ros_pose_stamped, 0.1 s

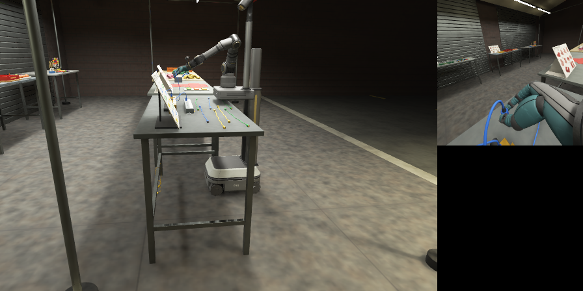R 509 123 1047, 68 35 -65, 45 -89 -1, 2, tips 12 28 104, 13 48 105, 6 38 53. Base. Camera 526 2427 1203, -15 -94 -31, -99 15 2
pose: {position: {x: 0.5087, y: 0.1234, z: 1.0466}, orientation: {x: -0.883, y: -0.210, z: -0.408, w: 0.102}}
gripper: {position: 0.0022}
thumb: {thumb_x: 0.0121, thumb_y: 0.0282, thumb_z: 0.1043}
index: {index_x: 0.0133, index_y: 0.0484, index_z: 0.1054}
middle: {middle_x: 0.0058, middle_y: 0.0376, middle_z: 0.0531}
base: {forward: 0.0000, left: 0.0000, turn_left: 0.000}

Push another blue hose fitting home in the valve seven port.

pose: {position: {x: 0.5242, y: 0.2040, z: 1.0043}, orientation: {x: -0.864, y: -0.280, z: -0.395, w: 0.140}}
gripper: {position: 0.0000}
thumb: {thumb_x: 0.0171, thumb_y: 0.0488, thumb_z: 0.0961}
index: {index_x: 0.0168, index_y: 0.0295, index_z: 0.0966}
middle: {middle_x: 0.0057, middle_y: 0.0377, middle_z: 0.0530}
base: {forward: 0.0001, left: -0.0002, turn_left: 0.000}
